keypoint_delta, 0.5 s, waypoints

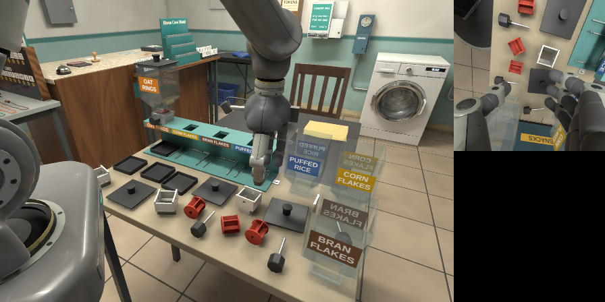R 87 322 512, 0 100 -1, 33 1 95, 65, tips 0 -46 176, 30 43 178, 0 43 178, -30 42 178. Base. Camera 512, 0 48 88, 100 0 0

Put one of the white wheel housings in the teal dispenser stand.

R474560549484500505517498500t500500500i500502500m500502500r500502500 B500500500
